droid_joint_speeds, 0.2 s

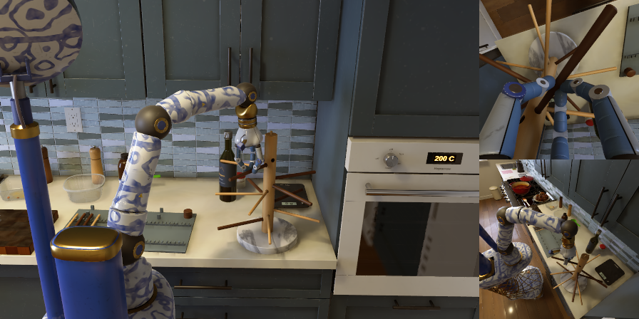R joints 24 18 -24 74 5 84 -95, 408 -329 303, 2 -9 -100, 67 74 -5, 6, tips 0 -15 147, 6 7 144, -7 7 144. Torso joints 575. Base. Camera -969 -372 906, 92 5 -38, 6 -100 1

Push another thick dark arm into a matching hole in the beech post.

[-0.07, 0.05, -0.06, -0.07, 0.23, 0.05, 0.84, 1.00, 0.000, 0.000, 0.000, 0.000, 0.000, 0.000, 0.000, 0.000, 0.000, 0.000, 0.000, 0.000, 0.00]
